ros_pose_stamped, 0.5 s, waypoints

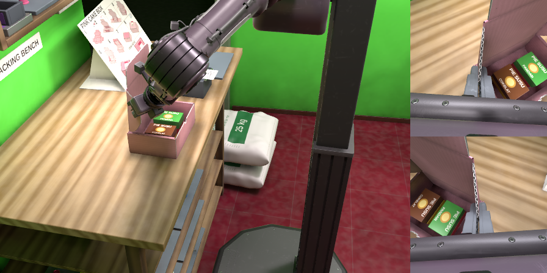R 452 -125 998, 61 37 -70, 55 -84 3, 2. L 453 126 997, 61 -37 -70, -55 -84 -4, 2. Base. Camera -36 1183 1710, 21 -79 -57, -97 -25 -2
right_pose: {position: {x: 0.4519, y: -0.1247, z: 0.9983}, orientation: {x: -0.881, y: -0.269, z: -0.377, w: 0.097}}
right_gripper: {position: 0.0022}
left_pose: {position: {x: 0.4528, y: 0.1263, z: 0.9974}, orientation: {x: 0.881, y: -0.271, z: 0.376, w: 0.095}}
left_gripper: {position: 0.0022}
base: {forward: 0.0000, left: 0.0000, turn_left: 0.000}

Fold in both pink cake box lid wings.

right_pose: {position: {x: 0.4368, y: -0.1075, z: 0.9920}, orientation: {x: -0.896, y: -0.111, z: -0.428, w: 0.039}}
right_gripper: {position: 0.0004}
left_pose: {position: {x: 0.4379, y: 0.1094, z: 0.9912}, orientation: {x: 0.895, y: -0.116, z: 0.430, w: 0.033}}
left_gripper: {position: 0.0000}
